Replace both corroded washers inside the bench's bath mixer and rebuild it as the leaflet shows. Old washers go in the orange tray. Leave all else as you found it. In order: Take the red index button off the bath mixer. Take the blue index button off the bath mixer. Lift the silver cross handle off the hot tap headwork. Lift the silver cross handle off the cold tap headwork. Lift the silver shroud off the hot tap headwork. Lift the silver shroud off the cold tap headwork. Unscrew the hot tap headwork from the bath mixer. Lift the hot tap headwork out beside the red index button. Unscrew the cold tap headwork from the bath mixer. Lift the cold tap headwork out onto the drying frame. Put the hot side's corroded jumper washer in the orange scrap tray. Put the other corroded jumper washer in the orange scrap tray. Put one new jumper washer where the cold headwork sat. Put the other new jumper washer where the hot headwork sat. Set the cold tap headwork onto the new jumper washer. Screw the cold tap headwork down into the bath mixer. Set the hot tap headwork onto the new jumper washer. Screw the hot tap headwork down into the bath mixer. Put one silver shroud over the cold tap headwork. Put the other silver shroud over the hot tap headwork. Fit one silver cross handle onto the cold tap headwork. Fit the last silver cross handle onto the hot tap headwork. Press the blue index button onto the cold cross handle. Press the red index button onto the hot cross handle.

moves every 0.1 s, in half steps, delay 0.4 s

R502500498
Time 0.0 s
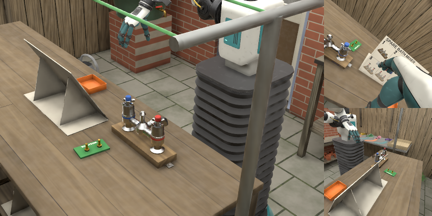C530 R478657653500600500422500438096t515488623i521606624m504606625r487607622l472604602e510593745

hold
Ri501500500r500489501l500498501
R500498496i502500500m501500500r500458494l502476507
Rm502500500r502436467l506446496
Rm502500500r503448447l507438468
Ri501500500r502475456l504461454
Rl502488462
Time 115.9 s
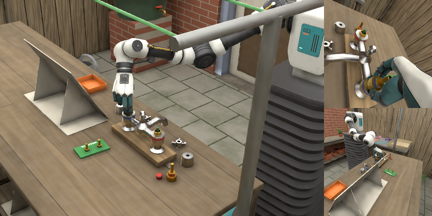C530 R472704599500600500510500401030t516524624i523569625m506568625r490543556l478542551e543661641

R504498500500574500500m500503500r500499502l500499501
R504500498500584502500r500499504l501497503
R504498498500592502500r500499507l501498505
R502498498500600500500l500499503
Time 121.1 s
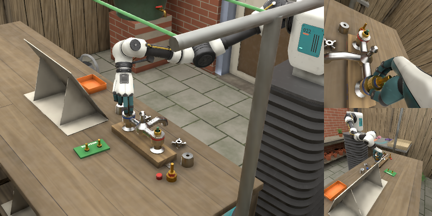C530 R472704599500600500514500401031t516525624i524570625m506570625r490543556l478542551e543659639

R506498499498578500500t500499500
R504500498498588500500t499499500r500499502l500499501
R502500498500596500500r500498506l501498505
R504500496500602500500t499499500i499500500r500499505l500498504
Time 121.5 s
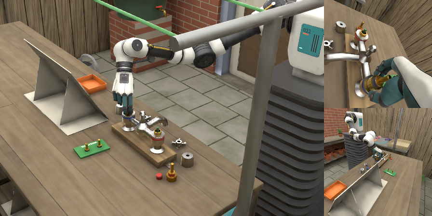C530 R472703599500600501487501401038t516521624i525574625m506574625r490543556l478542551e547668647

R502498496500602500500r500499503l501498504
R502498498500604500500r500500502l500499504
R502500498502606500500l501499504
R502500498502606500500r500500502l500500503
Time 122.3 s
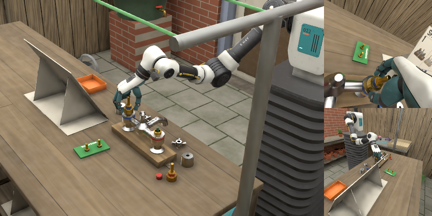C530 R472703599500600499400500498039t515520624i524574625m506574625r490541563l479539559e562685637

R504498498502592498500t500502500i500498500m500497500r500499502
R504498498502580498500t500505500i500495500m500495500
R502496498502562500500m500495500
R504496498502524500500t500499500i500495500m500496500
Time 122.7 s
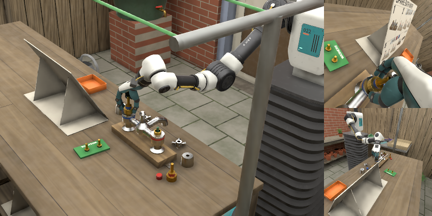C530 R472703599500600499425501566039t515520624i524574625m506574625r490541565l478539559e561676619

R504496500502482500500t501505499i500498500m500498499
R504498500500446500500t502520495i499491498m499491496r500500498l501500498
R502498500500424500500t503533489i498485496m499485494r500500497
R502498500500410500500t502533488i498484495m499485494l501500497
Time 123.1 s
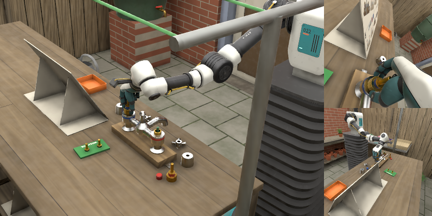C530 R472703599500600500457500590033t515521624i524570626m506570626r490540566l478539559e556663610

R502498502500402500500i498483495m500484494r500500497
R502498502500398500500t501529490i498485495m500486495r500500497l501500497
R502498502500394500500t500526492i498486496m501487496
R502498502500394500500t500522493i499489497m501490497r500500497l500500498
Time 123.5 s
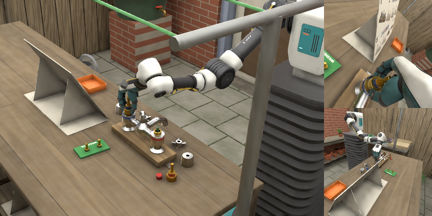C530 R473703598500600500420500561028t516525624i523568625m505568625r490540564l479539557e561677620

R502498502498394500500t499519495i499491498m501491497l500500498
R502498500498394500500t498516496i499493498m500493498r499500497
R502498500498396500500t498513497i499494498m500494498r499501498l500501498
R502498500498396498500t498512497
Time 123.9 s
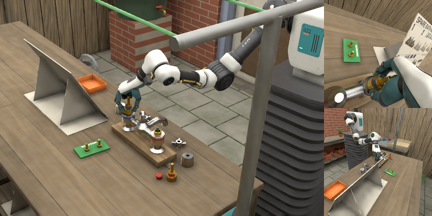C530 R472703599500600501400500491028t516525624i524568625m506568625r491540561l479539554e562685637

R502498502500398498500r500501499
R502498502498402500500t499517496i498491498m500491497r500501499l500501499
R502498502498410500500t500520494i498489497m500489496
R500498502498416498500t500519495i498490498m500490497r500501499
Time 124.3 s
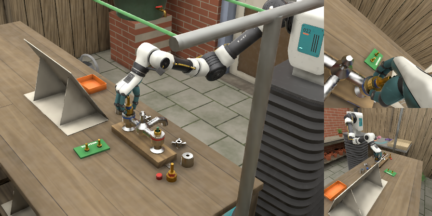C530 R473703599500600501434500425029t515524624i524569625m506569625r490540558l479540552e555679651

R500498500500430498500t500508498i500495499m500495499
R502498500500442498500t499499500i500501500m500501500r500499501l500499501
R504498500500462498500t499497500i500502500m500503500r500499501
Rt499496500i500504500m500504500
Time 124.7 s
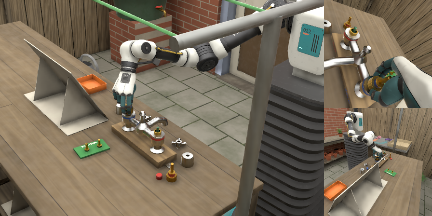C530 R472703599499600500493500400029t516525624i524569625m506568625r490541557l478541551e546667646

Rm500503500
R504496500500500500500
Ri500499500
R502498500500514500500t500499500i500499500m500501500r500500502l501500502
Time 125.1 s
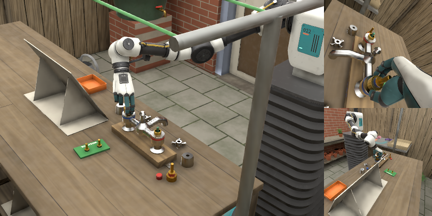C530 R472703599500600500521500402034t516522624i524572625m506571625r490540558l478540552e541655637

R502500500500534500500i499500500r500500504
R504500500500554500500t499499500m500501500r500499504l501499505
R504498500500568500500r500500502
R504498498500578500500i500501500r500500502l500499504
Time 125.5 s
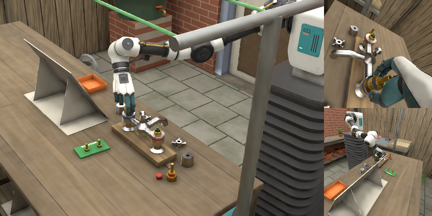C530 R472703599500600500518500402038t516520624i524573625m506573625r490540558l478540552e542657638

R504498498500588502500r500500502l500500502
R504498498500598502500l500500502
R504498498498600500500r500500502
R502498496498602500500r500500502
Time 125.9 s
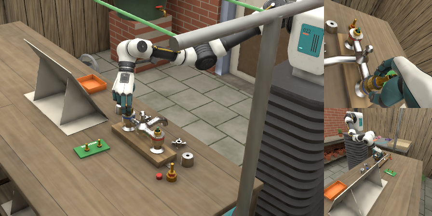C530 R472703599500600501473501404039t515520624i524574625m506574625r490540562l479539557e549671649

R500500498500604500500
R502500498502604500500
R502500498502606500500
R502498498502606500500
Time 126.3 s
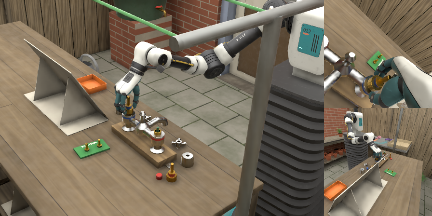C530 R473703599500600499416500445040t515520624i524574625m506574625r490540565l479539559e558682649

R502500496502606498500
R502498496502604498500
R502498496502600498500
R502498498502594498500t500502500i500498500m500497500
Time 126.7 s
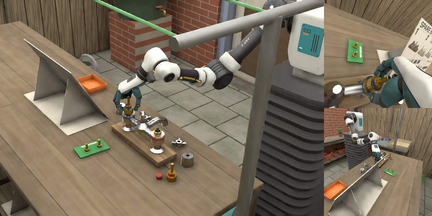C530 R472703599499600499404500527040t515520624i524574625m506574625r490540565l479539559e563684632

R504498498502580498500t500504500i500495500m500495500
R504496498502560500500m500495500
R504496498502522500500t500500501i500495500m500496500
R504496500502482500500t501505499i500499499m500498499
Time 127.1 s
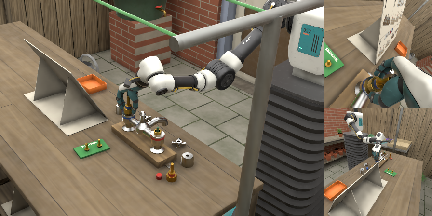C530 R472703599500600499437501578039t515520624i524574625m506574625r490540565l479539559e559672615

R504498502500448500500t502520495i499492498m500491496r500501498l500501498
R502498500500424500500t503533488i498485495m499485493r500500497l501500497
R502498500500410500500l501500497
R502498500500402500500i498485496r500500497l501501498
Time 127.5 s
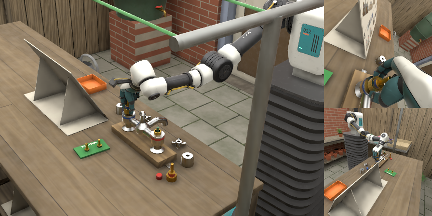C530 R472703599500600500449500586032t515522624i524570625m506569625r490540565l479539559e556666611

R502496502500398500500t502531489i498484496m500486495r500500497l501500498
R502496502500396500500t502529490i498485496l500500498
R502498502498394500500t501526491i498486496m501488496r500500497l500500498
R502498500498394500500t500523493i499488497m501490497l500500498
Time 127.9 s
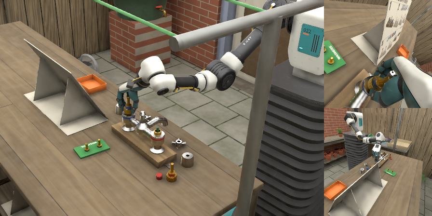C530 R473703598500600500411500545028t516525624i524569625m505568624r491540562l479539556e562680624

R502498500498396500500t499520494i499489497m500492497r500501497l500501498
R502498500498396500500t498518495i499490497m500492497l500501498
R502498500498396498500t498516496i499491498m500493498
R502498500500400498500t499515496i499492498r499501499l500501499
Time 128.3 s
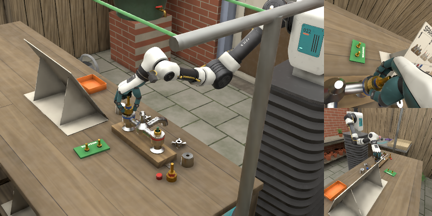C530 R473703599500600501404500472029t516525624i523569625m506568625r491540559l479540554e561684642

R502498502498402498500t500516496i499491498l500501499
R502498502498410500500t500518495i498490498m500491497r499502499
R500498502498416500500i498491498m500492497
R502498500500428498500t500508498i499496499m500496499r500501500
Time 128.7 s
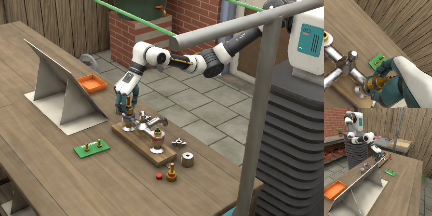C530 R472703599500600501448501415029t515524624i524569625m506568625r491541557l479541552e553676652

R502498500500442498500t500499500i501500500m500501500r500499501
R502498500500476498500t499497500i501502500m500503500
R504498500500518498500t499496500i500503500m500504500r500499500
R504498502502550500500
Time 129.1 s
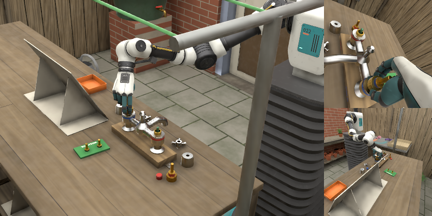C530 R472703599499600500505500400029t516525624i523570625m506569625r490542556l478542551e544663643

R506498501500570500500
R506498499500580500500m500502500r500500502l500499502
R504498498500588500500m500501500l500499503
R502498498500596502500m500501500r500499506
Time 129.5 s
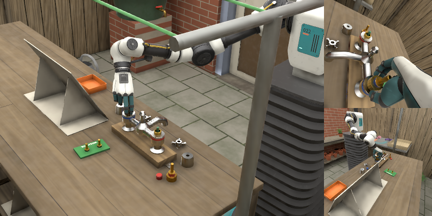C530 R472703599500600501500501400037t515521624i524573625m506572625r490541557l478542551e545664644

R502498498498600502500
R502500496498604500500i500501500l500500502
R502498498500606500500r500501503l501498503
R502500498502604500500r500500502l501498503
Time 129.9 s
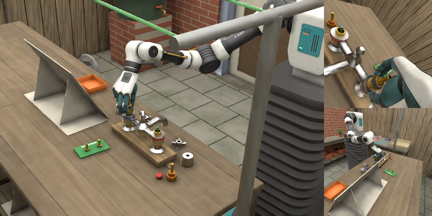C530 R472703599500600501442501419038t515520624i524573625m506574625r490541559l478541554e554677652

R502500498502604500500t500499500r500500502l501499504
R502500496502606498500r500500502l500500502
R504500496502606498500l500500502
R502498496502604500500r500500501l500500501
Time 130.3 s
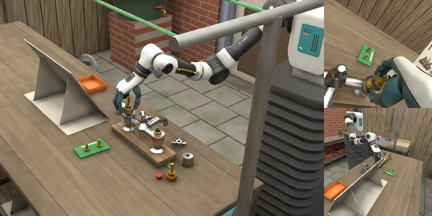C530 R472703599500600499402500479039t515520624i524574625m506574625r490541564l479539557e561685641

R502498498502600500500
R502498498502594498500t500501500i500498500m500498500
R504498498502580498500t500504500i500496500m500495500
R504496498502562498500i500496500
